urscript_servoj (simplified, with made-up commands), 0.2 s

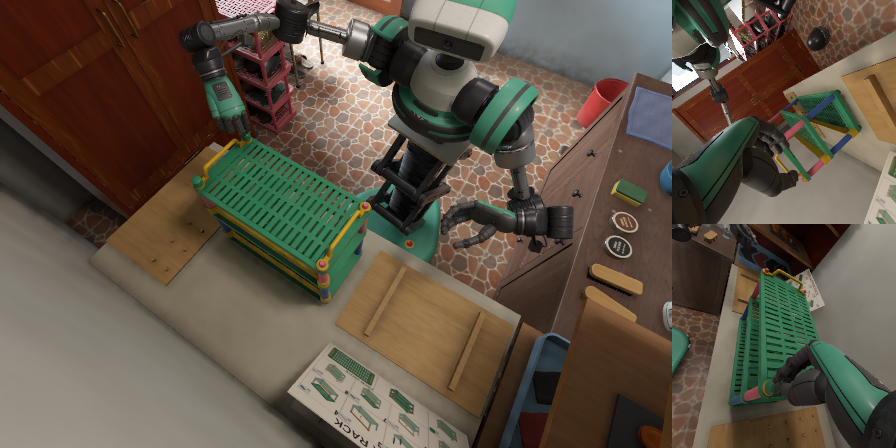R joints 123 49 -96 62 129 -89 -51, 564 -275 1170, -2 -1 -100, 34 94 -1, 0, tips 15 42 124, 23 50 125, 6 50 125, -10 41 63, -21 39 58. L joints 11 38 40 126 106 -92 -126, 418 300 1115, 91 -35 -22, 40 88 27, 34, tips 15 -22 124, 21 -71 125, 4 -71 125, -13 -72 121, -27 -74 109. Torso joints 242. Base. Camera 853 318 1820, -34 -31 -89, -68 73 1
right: servoj([2.1489, 0.8502, -1.6777, 1.0762, 2.2509, -1.5484, -0.8945])
right: rq_move(255)
right: set_thumb([0.015, 0.042, 0.124])
right: set_index([0.023, 0.050, 0.125])
right: set_middle([0.006, 0.050, 0.125])
right: set_ring([-0.010, 0.041, 0.063])
right: set_little([-0.021, 0.039, 0.058])
left: servoj([0.1911, 0.6607, 0.6937, 2.2037, 1.8504, -1.6104, -2.1941])
left: rq_move(165)
left: set_thumb([0.015, -0.022, 0.124])
left: set_index([0.021, -0.071, 0.125])
left: set_middle([0.004, -0.071, 0.125])
left: set_ring([-0.013, -0.072, 0.121])
left: set_little([-0.027, -0.074, 0.109])
set_torso([0.242])
set_base([0.000, 0.000, 0.0000])

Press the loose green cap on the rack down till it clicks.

right: servoj([2.1302, 0.8596, -1.6798, 1.0921, 2.2455, -1.5325, -0.8991])
right: set_thumb([0.016, 0.050, 0.121])
right: set_index([0.022, 0.045, 0.123])
right: set_middle([0.006, 0.047, 0.123])
right: set_ring([-0.010, 0.041, 0.060])
right: set_little([-0.020, 0.039, 0.056])
left: servoj([0.1941, 0.6634, 0.6871, 2.2017, 1.8477, -1.6071, -2.1930])
left: rq_move(166)
left: set_thumb([0.016, -0.022, 0.124])
left: set_index([0.021, -0.072, 0.125])
left: set_little([-0.027, -0.073, 0.109])
set_base([0.000, 0.000, -0.0001])
